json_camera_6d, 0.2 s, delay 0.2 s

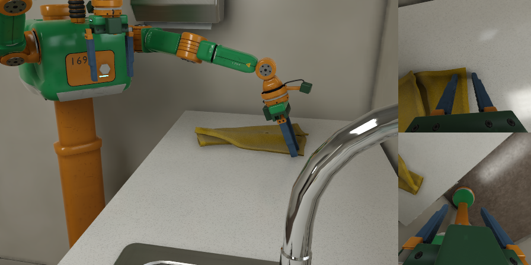R -210 -143 970, 0 94 35, -84 19 -51, 80. L 253 44 1063, 36 91 21, -31 33 -89, 34. Camera 1341, 0 -94 -35
{"right": {"position": [-0.210, -0.143, 0.970], "rotation": [0.542, 0.296, -0.787, -0.841, 0.189, -0.508], "gripper": 0.080}, "left": {"position": [0.253, 0.044, 1.063], "rotation": [0.880, -0.259, -0.399, -0.307, 0.331, -0.892], "gripper": 0.034}}

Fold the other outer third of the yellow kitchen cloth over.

{"right": {"position": [-0.210, -0.142, 0.970], "rotation": [0.542, 0.297, -0.786, -0.840, 0.189, -0.508], "gripper": 0.080}, "left": {"position": [0.253, 0.047, 1.070], "rotation": [0.882, -0.255, -0.396, -0.308, 0.322, -0.895], "gripper": 0.012}}
